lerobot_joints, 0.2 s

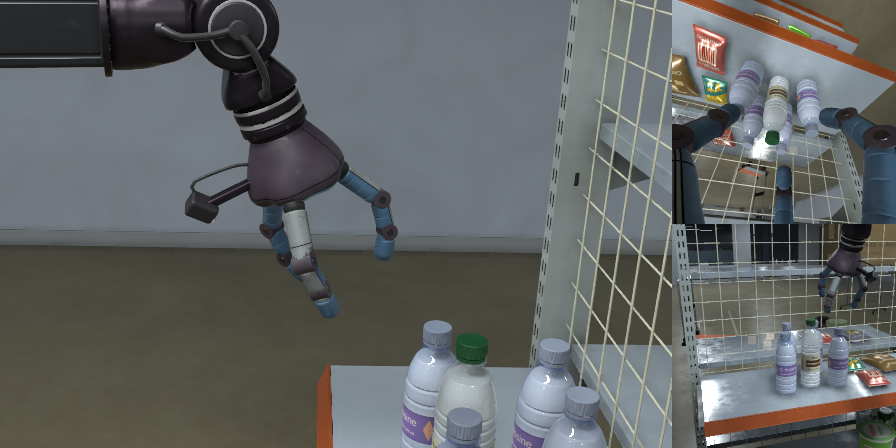R joints -12 97 86 0 -67 -67, 752 146 1067, 38 8 -92, 17 97 15, 85, tips 0 -56 147, 41 24 147, -41 24 147. Torso joints 814. Camera 726 -594 1380, 3 94 -34, 100 -2 3
{"j1.pos": -11.7, "j2.pos": 96.9, "j3.pos": 86.0, "j4.pos": 0.0, "j5.pos": -67.4, "j6.pos": -67.0, "grip.pos": 60, "thumb_x.pos": 0.0, "thumb_y.pos": -55.9, "thumb_z.pos": 146.7, "index_x.pos": 41.2, "index_y.pos": 23.8, "index_z.pos": 146.8, "middle_x.pos": -41.1, "middle_y.pos": 23.8, "middle_z.pos": 146.8, "t1.pos": 814.0}

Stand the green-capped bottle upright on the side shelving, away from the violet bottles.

{"j1.pos": -11.0, "j2.pos": 105.3, "j3.pos": 94.5, "j4.pos": 0.1, "j5.pos": -58.1, "j6.pos": -63.0, "grip.pos": 47, "thumb_x.pos": 0.0, "thumb_y.pos": -47.0, "thumb_z.pos": 146.7, "index_x.pos": 34.1, "index_y.pos": 19.4, "index_z.pos": 146.8, "middle_x.pos": -34.0, "middle_y.pos": 19.4, "middle_z.pos": 146.8, "t1.pos": 814.0}
